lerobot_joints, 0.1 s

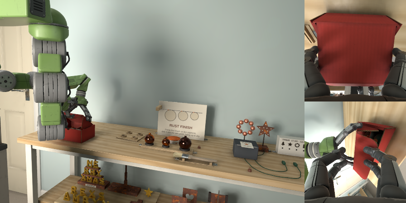R joints -41 -45 57 105 129 82 7, 467 -9 194, 81 13 -57, -56 -9 -82, 41, tips 19 -30 147, 18 27 147, -18 30 146, -18 -30 146. L joints -18 37 38 19 125 149 -133, 555 21 118, -32 1 -95, -2 -100 0, 126, tips 18 89 136, 18 -88 137, -18 -91 135, -18 92 135. Torso joints 739. Base. Camera -642 -819 477, 95 28 -16, 29 -96 5
{"right_j1.pos": -41.0, "right_j2.pos": -44.7, "right_j3.pos": 56.6, "right_j4.pos": 105.5, "right_j5.pos": 128.5, "right_j6.pos": 81.6, "right_j7.pos": 7.0, "right_grip.pos": 33, "right_thumb_x.pos": 18.6, "right_thumb_y.pos": -29.9, "right_thumb_z.pos": 146.7, "right_index_x.pos": 18.4, "right_index_y.pos": 27.3, "right_index_z.pos": 146.6, "right_middle_x.pos": -18.4, "right_middle_y.pos": 29.7, "right_middle_z.pos": 146.5, "right_ring_x.pos": -18.4, "right_ring_y.pos": -29.5, "right_ring_z.pos": 146.2, "left_j1.pos": -17.8, "left_j2.pos": 37.4, "left_j3.pos": 38.3, "left_j4.pos": 19.5, "left_j5.pos": 125.0, "left_j6.pos": 148.7, "left_j7.pos": -132.7, "left_grip.pos": 100, "left_thumb_x.pos": 18.4, "left_thumb_y.pos": 89.2, "left_thumb_z.pos": 136.2, "left_index_x.pos": 18.4, "left_index_y.pos": -87.7, "left_index_z.pos": 137.2, "left_middle_x.pos": -18.4, "left_middle_y.pos": -90.6, "left_middle_z.pos": 135.2, "left_ring_x.pos": -18.4, "left_ring_y.pos": 92.0, "left_ring_z.pos": 134.6, "t1.pos": 739.2, "forward.pos": 0.0, "left.pos": 0.0, "turn_left.pos": 0.0}

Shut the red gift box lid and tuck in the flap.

{"right_j1.pos": -41.7, "right_j2.pos": -42.8, "right_j3.pos": 50.6, "right_j4.pos": 104.2, "right_j5.pos": 128.0, "right_j6.pos": 72.1, "right_j7.pos": 14.8, "right_grip.pos": 35, "right_thumb_x.pos": 18.5, "right_thumb_y.pos": -30.3, "right_thumb_z.pos": 146.0, "right_index_x.pos": 18.4, "right_index_y.pos": 30.6, "right_index_z.pos": 146.1, "right_middle_x.pos": -18.4, "right_middle_y.pos": 31.0, "right_middle_z.pos": 146.9, "right_ring_x.pos": -18.4, "right_ring_y.pos": -29.7, "right_ring_z.pos": 146.2, "left_j1.pos": -17.8, "left_j2.pos": 38.0, "left_j3.pos": 37.9, "left_j4.pos": 19.1, "left_j5.pos": 124.9, "left_j6.pos": 148.8, "left_j7.pos": -132.6, "left_grip.pos": 100, "left_thumb_x.pos": 18.5, "left_thumb_y.pos": 70.7, "left_thumb_z.pos": 144.2, "left_index_x.pos": 18.4, "left_index_y.pos": -59.2, "left_index_z.pos": 147.7, "left_middle_x.pos": -18.4, "left_middle_y.pos": -62.2, "left_middle_z.pos": 147.2, "left_ring_x.pos": -18.4, "left_ring_y.pos": 61.5, "left_ring_z.pos": 147.6, "t1.pos": 739.2, "forward.pos": 0.0, "left.pos": 0.0, "turn_left.pos": 0.0}
